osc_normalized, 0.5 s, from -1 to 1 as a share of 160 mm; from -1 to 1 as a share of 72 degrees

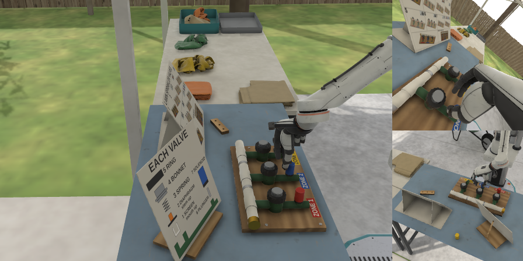R 612 17 948, 0 0 -100, 10 -100 0, 37, tips 25 32 178, 34 89 178, 9 90 177, -14 60 79, -32 60 72. Base. Camera 887 1140 1723, 2 -86 -51, -100 -2 -1

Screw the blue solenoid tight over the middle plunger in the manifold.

[-0.180, -0.068, -0.003, 0.000, 0.000, 0.000, 0.65, -0.019, 0.044, -0.006, 0.000, 0.000, 0.000, 0.000, 0.000, 0.000, 0.000, 0.000, 0.000, 0.000, 0.000, 0.000, 0.000, -0.002, -0.001]
